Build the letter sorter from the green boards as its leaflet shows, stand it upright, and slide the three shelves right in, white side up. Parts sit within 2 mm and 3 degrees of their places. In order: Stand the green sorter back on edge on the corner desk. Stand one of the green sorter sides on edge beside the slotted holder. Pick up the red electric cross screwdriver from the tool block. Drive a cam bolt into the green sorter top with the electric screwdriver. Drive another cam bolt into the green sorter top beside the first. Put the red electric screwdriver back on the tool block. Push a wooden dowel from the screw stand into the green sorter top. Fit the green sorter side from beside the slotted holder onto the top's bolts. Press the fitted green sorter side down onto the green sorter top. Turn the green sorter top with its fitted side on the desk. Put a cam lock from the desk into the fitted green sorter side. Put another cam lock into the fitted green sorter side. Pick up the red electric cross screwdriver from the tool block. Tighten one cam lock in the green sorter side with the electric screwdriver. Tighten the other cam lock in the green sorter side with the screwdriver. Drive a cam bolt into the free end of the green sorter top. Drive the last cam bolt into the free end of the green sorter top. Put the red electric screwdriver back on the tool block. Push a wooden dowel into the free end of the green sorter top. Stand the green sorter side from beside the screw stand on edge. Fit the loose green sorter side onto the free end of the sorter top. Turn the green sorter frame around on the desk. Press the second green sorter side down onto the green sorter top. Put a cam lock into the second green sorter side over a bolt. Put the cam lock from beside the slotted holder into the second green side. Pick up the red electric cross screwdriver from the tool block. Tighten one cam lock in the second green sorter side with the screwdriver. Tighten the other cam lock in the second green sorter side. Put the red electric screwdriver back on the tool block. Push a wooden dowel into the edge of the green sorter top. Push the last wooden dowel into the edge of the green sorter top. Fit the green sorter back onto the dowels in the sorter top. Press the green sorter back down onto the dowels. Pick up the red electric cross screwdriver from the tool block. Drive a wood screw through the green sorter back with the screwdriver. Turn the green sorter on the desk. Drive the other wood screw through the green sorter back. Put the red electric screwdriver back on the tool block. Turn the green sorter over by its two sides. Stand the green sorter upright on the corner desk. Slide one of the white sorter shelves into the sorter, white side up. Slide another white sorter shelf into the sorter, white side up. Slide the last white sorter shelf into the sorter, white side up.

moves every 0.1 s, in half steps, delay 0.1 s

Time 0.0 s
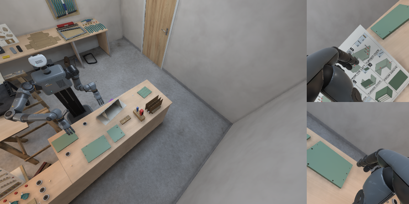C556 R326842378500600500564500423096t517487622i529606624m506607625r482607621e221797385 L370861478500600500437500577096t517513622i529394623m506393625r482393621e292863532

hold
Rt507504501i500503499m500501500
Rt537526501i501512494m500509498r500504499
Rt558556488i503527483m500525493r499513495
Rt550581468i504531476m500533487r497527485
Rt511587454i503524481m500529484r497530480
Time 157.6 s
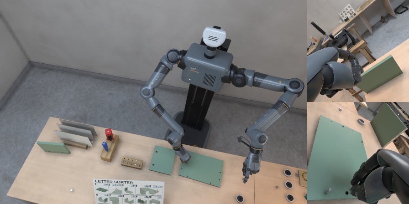C556 R552895390500600499568499427000t517539623i524554624m506553624r487542557e489816477 L629828348498599486516514598000t536423595i530390621m506460565r487462559e694760443

R496512499
R496516499
R498514499
R500510500
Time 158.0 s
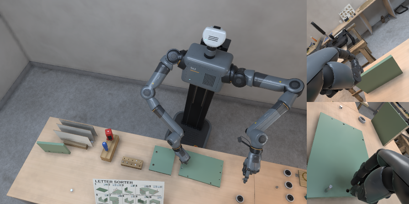C556 R552898390500600500568500427000t517539623i524554624m506553624r487542557e490816477 L629828348498599486516514598000t536423595i530390621m506460565r487462559e694760443

hold
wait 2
R500500500
R500504500
R500506500
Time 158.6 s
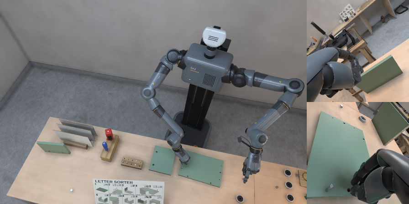C556 R552899390500600500568500427000t517539623i524554624m506553624r487542557e491817477 L629828348498599486516514598000t536423595i530390621m506460565r487462559e694760443

R500508500
R500508500
R500508500
R500508500
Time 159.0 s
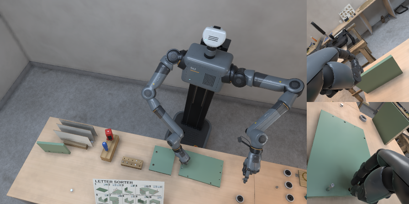C556 R552900389500600500568500427000t517539623i524554624m506553624r487542557e492818476 L629828348498599486516514598000t536423595i530390621m506460565r487462559e694760443

R502508501
R499510502
R500500500
hold
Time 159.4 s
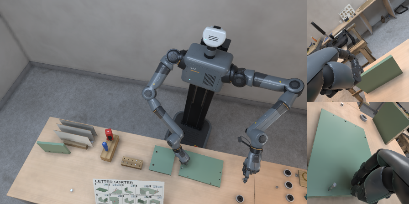C556 R552902389500600500568500427000t517540623i524553624m506552624r487542557e492818476 L629828348498599486516514598000t536423595i530390621m506460565r487462559e694760443

hold
R500498500
hold
hold
hold
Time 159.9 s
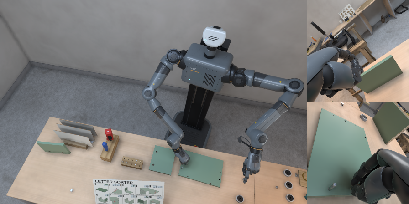C556 R552901389500600500568500427000t517540623i524554624m506552624r487542557e492818476 L629828348498599486516514598000t536423595i530390621m506460565r487462559e694760443

R499498502
R497498503
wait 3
R499498502
R499494502
R499492502
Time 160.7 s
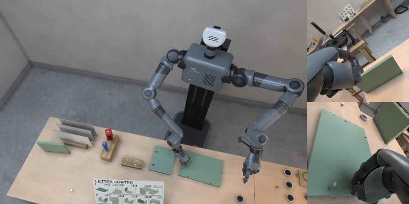C556 R551901390500600500568500427000t517540623i524554624m506552624r487542557e491818477 L629828348498599486516514598000t536423595i530390621m506460565r487462559e694760443

R499494502
hold
R499500502
R499502502
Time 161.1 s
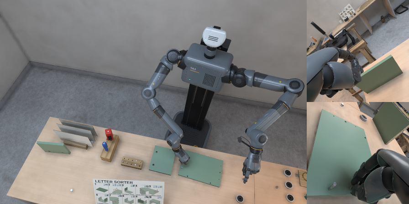C556 R551901390500600500568500427000t517540623i524554624m506552624r487542557e491818477 L629828348498599486516514598000t536423595i530390621m506460565r487462559e694760443

R499506502
R502506501
R500508503
R499512502
